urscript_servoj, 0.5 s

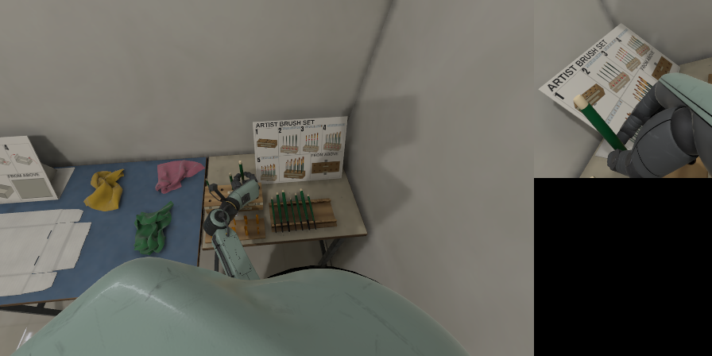R joints -69 0 96 -62 -59 144, 439 468 935, 51 75 -42, 82 -57 -2, 0, tips 20 42 149, 22 69 150, 9 53 81, -13 49 72. Torso joints 707. Base. Head 40 54. Camera 86 46 1677, 45 37 -81, 64 -77 0
servoj([-1.2102, 0.0076, 1.6738, -1.0821, -1.0274, 2.5202])
rq_move(254)
set_thumb([0.020, 0.042, 0.149])
set_index([0.022, 0.069, 0.150])
set_middle([0.009, 0.053, 0.081])
set_ring([-0.013, 0.049, 0.072])
set_torso([0.707])
set_base([0.000, 0.000, 0.0000])
set_head([0.6918, 0.9511])

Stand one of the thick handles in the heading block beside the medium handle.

servoj([-1.2108, 0.0158, 1.5222, -1.1660, -0.9662, 2.6740])
rq_move(255)
set_thumb([0.020, 0.045, 0.148])
set_index([0.022, 0.066, 0.149])
set_ring([-0.013, 0.050, 0.071])
set_base([0.000, 0.000, -0.0004])
set_head([0.6895, 0.9512])
